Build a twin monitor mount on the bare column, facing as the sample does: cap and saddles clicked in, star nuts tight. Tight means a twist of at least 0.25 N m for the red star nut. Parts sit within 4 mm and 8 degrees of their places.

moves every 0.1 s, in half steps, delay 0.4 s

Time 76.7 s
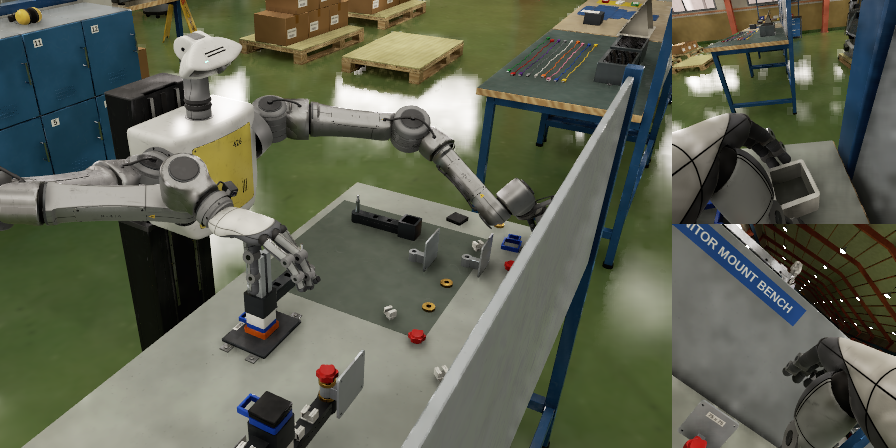C530 R481649464535589472577455455104t509490633i525612635m506613635r489613631e353624485 L653729633546588487473500404060t512487634i525411636m507411636r489457572e553659664

Li500505500m500506500
Lt500501500i500506500m500500499
Lt500493499i500503499m500504498r500500499
Lt501483498i499506499m500507498r500500497
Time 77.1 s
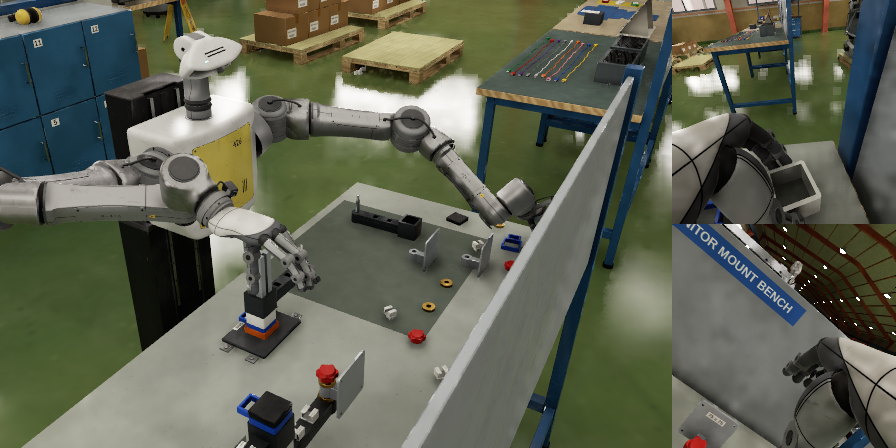C530 R481649464535589472577455455104t509490633i525612635m506613635r489613631e353624485 L653729633546588487473500404049t513482634i525417636m507417636r489457572e553659664

Lt502476495i499508498m500510497
Lt502478496r500500497
Lt502478496i499511498m499512497r500500497
Lt501479496r500500497
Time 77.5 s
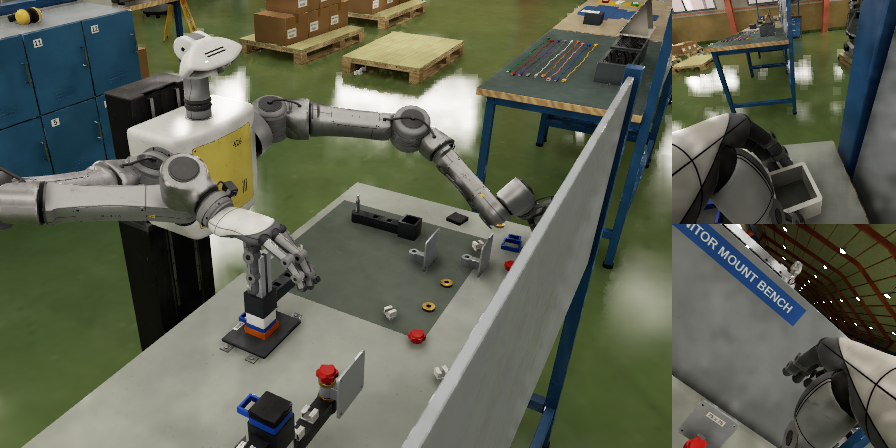C530 R481649464535589472577455455104t509490633i525612635m506613635r489613631e353624485 L653729633546588487473500404046t513482634i526420635m507420635r489457571e553659664

Lt502478496r500500497
Lt502478495m500512497r500499497
L496484501500502500500t501478495r500499497
L488458497500506500500t501478495r500499497e503466513
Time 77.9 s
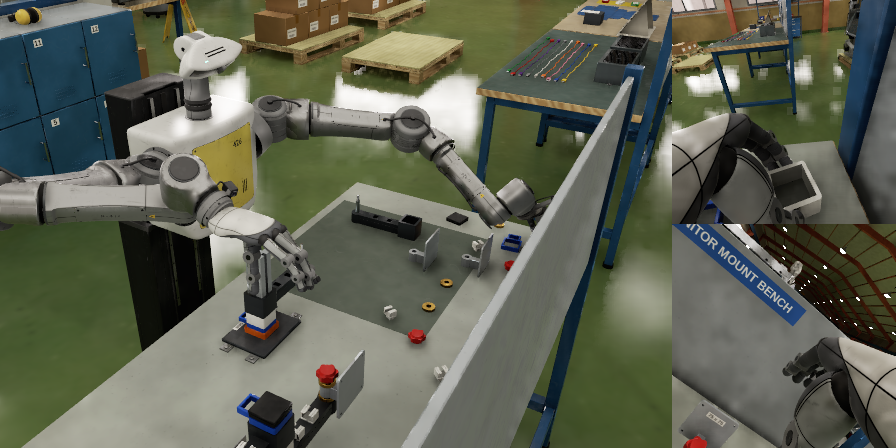C530 R481649464535589472577455455104t509490633i525612635m506613635r489613631e353624485 L653729633546588487473500404045t513481634i525419635m507420635r489457566e553659664

L470434489500514500500t501478496r500499497
L446420477500526500500t501478496
L429422471500536500500t501478496r500499499
L420432465500540502500t501478495r500499499
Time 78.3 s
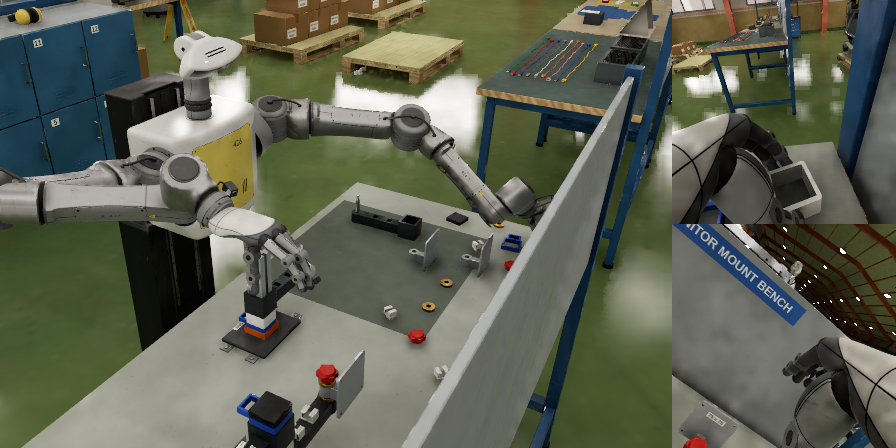C530 R481650464535589472577455455104t509490633i525612635m506613635r489613631e353624485 L653727633545588487472500404045t513480634i525420635m507420635r489456563e553659665

L416442462500542502500t501478495e481448563
L415450460500546502500t501478495e481456557
L413456459500546502500t501478495e480464553
L411458459500546502500t501478495e479468548
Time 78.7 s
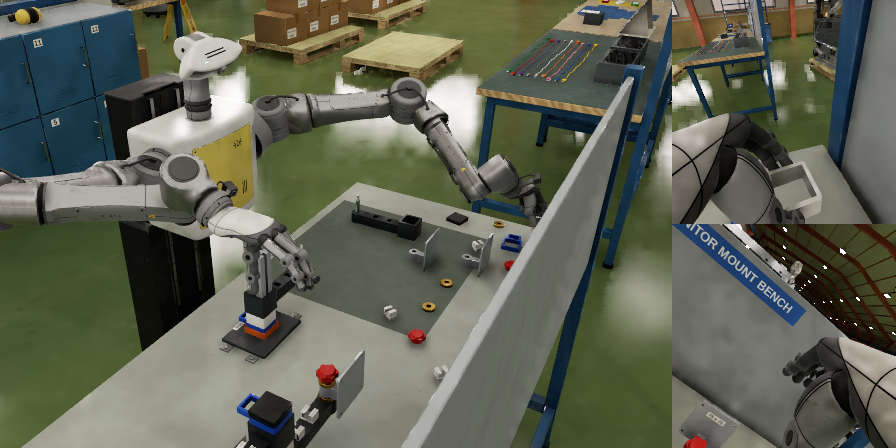C530 R480649465535589472577455455104t509490633i525612635m506613635r489613631e353624485 L638709626541588476449501414045t513481634i525420635m507420635r489454560e550641683

L411462457500548502500t501478495
L411466457500548502500t501478495
L411468457500546502500t501478495
L411468457500546502500t501478495
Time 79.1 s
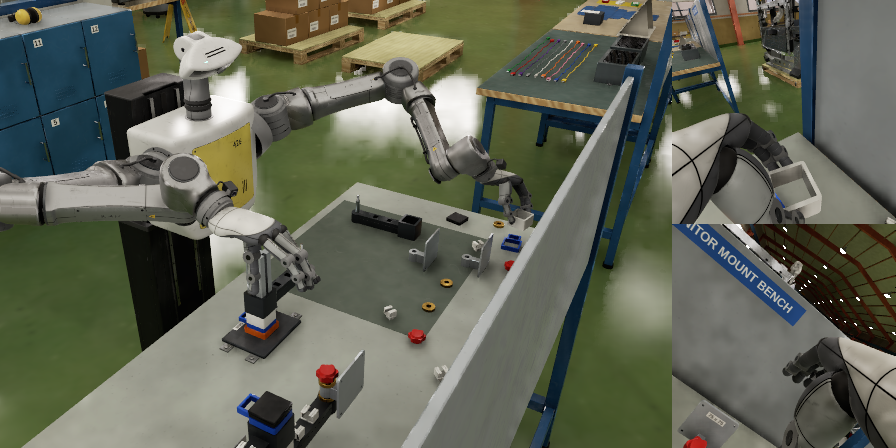C530 R481649464535589472577455455104t509490633i525612635m506613635r489613631e353624485 L619699616531588464424501435045t513481634i525420635m507420635r489454560e545632696

L412470455498548501500t501478496e484482523
L410472454500548502500t501478496e488484518
L410474456500548502500t501478495e489486514
L411476457500548502500t501478495e491488510
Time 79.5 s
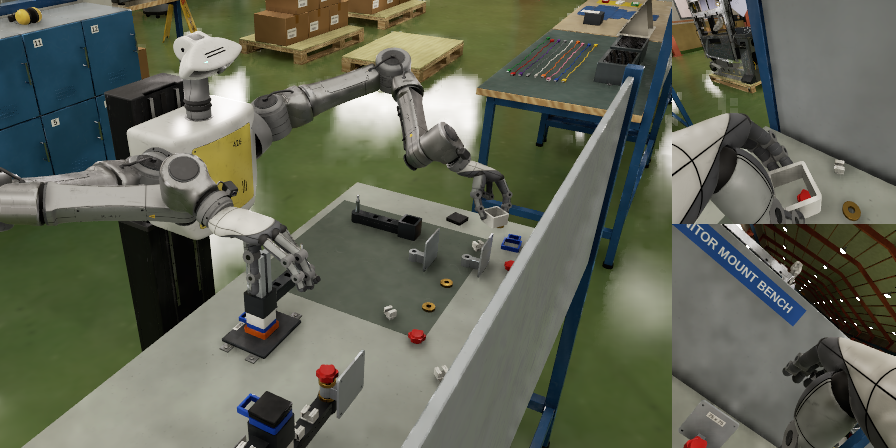C530 R481649464535589472577455455104t509490633i525612635m506613635r489613631e354624485 L599692606517588456406501465045t513481634i525420635m507420635r489454560e541629703

L412476455500548502500t501478495e495488505
L410476453498548500500t501478495e497484497
L410476453498548500500t501478495
L410478454500548502500t501478495
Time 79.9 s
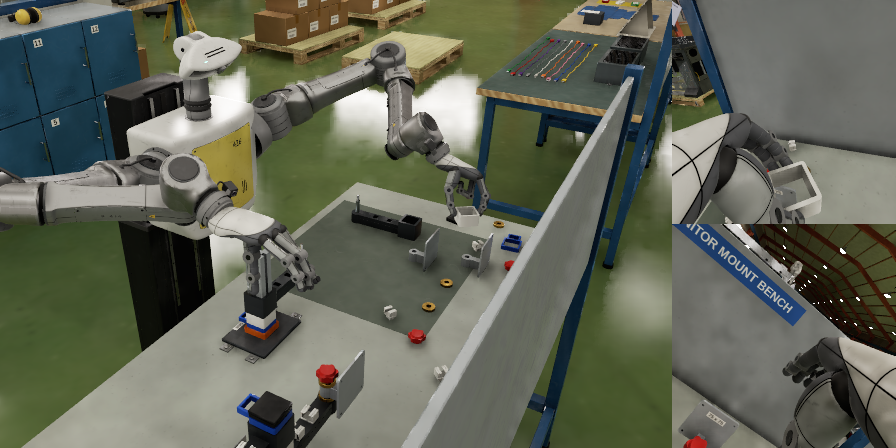C530 R481650464535589472577455455104t509490633i525612635m506613635r489613631e354624485 L582688597502588453400501496045t513481634i525420635m507420635r489454560e539626706

L410480453500548502500t501478496
L410480453500548502500t501478496
L410480453500548500500t501478495
L408482452500548500500t501478495e508474457
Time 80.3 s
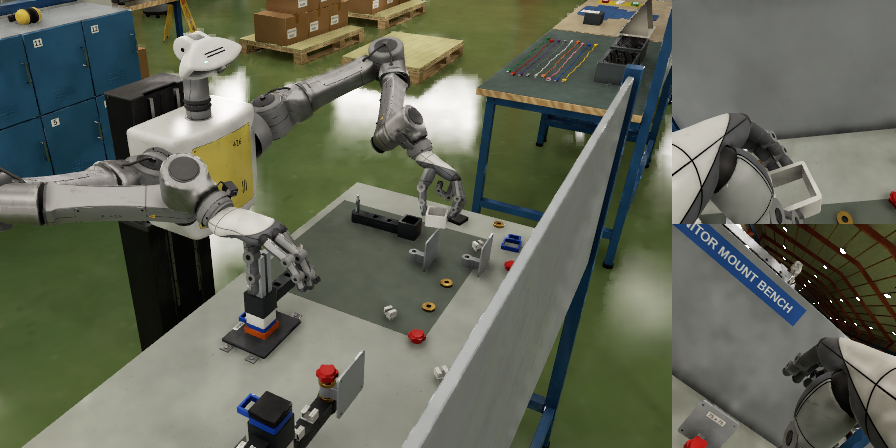C530 R481649464535589472577455455104t509490633i525612635m506613635r489613631e354624485 L559682586484588456406501535044t513481634i525420635m507420635r489454560e538622706

L408482452500548502500t501477495e506466448
L408482452500548502500t501478495
L409484450500548500500t501478495
L409484450498548500500t501478495
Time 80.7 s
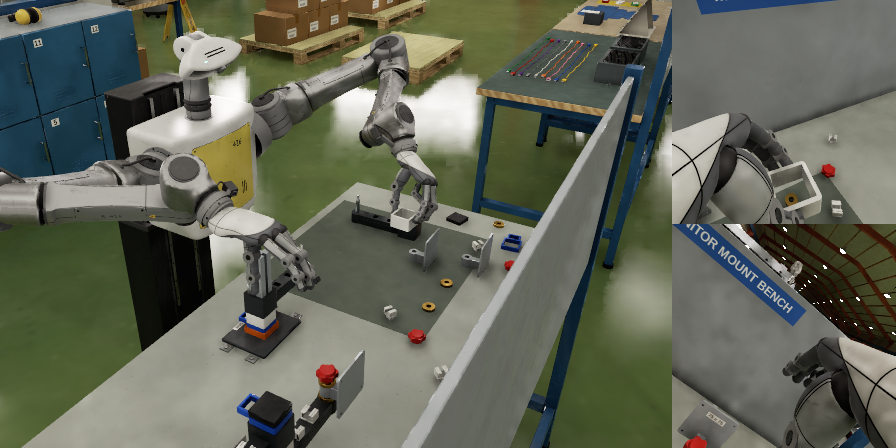C530 R481649464535589472577455455104t509490633i525612635m506613635r489613631e354624485 L542679577472589463422501562045t513481634i525420635m507420635r489454560e539620701

L409484450498546501500t501478495
L408486452500546502500t501478496
L408486452500548500500t501478496
L408488452500546500500t501478495
